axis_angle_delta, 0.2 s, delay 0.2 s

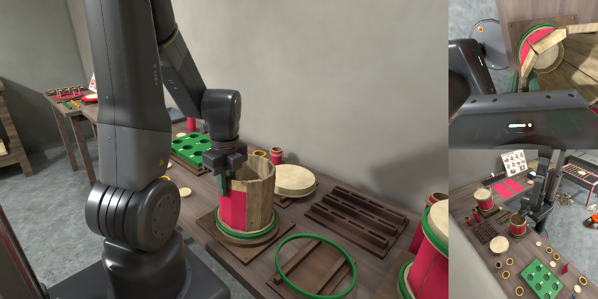R 316 51 1007, 2 0 -100, 100 -2 2, 19. Base. Camera -60 -371 1401, 59 67 -44, 74 -67 -2

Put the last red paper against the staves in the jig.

position: -0.1 1.4 7.7; rotation: 0.01 0.38 0.92 2.7
base: 0.0 0.0 0.0
